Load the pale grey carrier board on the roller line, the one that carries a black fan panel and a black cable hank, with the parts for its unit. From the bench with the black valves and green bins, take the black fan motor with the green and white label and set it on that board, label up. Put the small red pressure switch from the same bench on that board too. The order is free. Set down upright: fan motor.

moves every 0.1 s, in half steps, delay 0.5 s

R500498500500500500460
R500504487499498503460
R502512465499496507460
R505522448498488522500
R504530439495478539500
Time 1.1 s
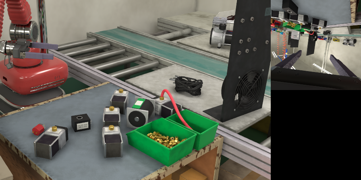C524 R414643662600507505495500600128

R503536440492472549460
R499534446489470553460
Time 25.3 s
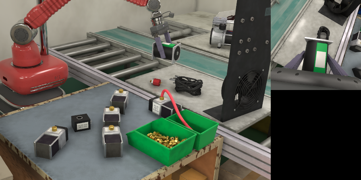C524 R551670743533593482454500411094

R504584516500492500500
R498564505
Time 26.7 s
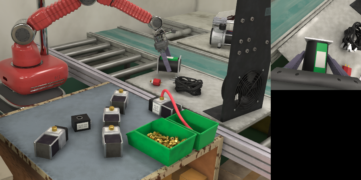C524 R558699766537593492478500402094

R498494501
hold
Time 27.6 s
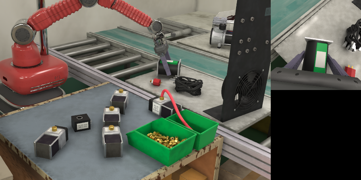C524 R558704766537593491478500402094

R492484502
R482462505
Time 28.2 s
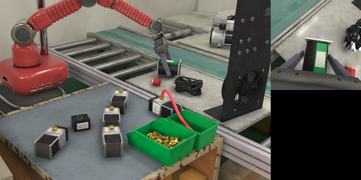C524 R558704766537592492478500402117

R465414507
R474436507
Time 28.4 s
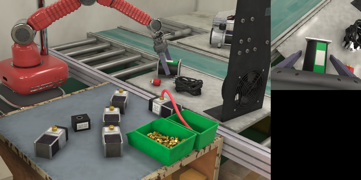C524 R557700766537592492478500402128

R486464503
R495484503
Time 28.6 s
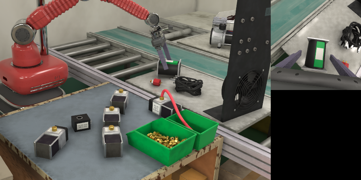C524 R552689768538592492478500402128

hold
hold
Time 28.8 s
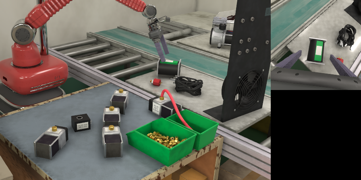C524 R548678768538592492478501402128

hold
hold
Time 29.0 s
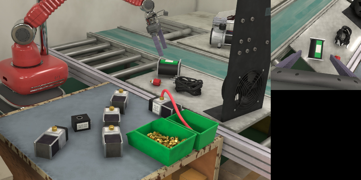C524 R546673769538592492478500402128

hold
hold
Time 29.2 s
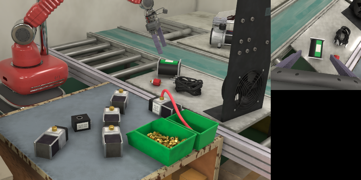C524 R545672769537592492478500402128

hold
hold
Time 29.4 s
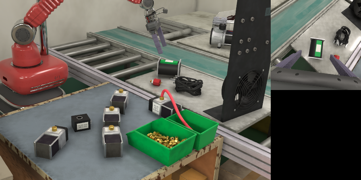C524 R545672769537592492478500402128

hold
hold
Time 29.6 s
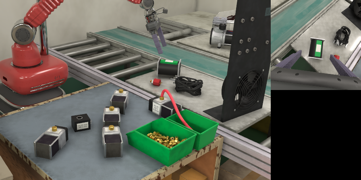C524 R545672769537592492478500402128

hold
hold
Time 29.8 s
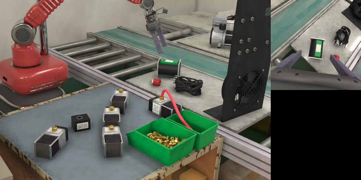C524 R545672769537592492478500402128

hold
hold
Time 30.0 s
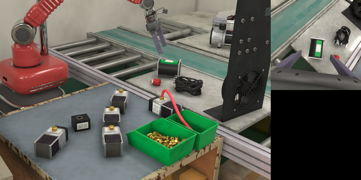C524 R545672769537592492478500402128

done
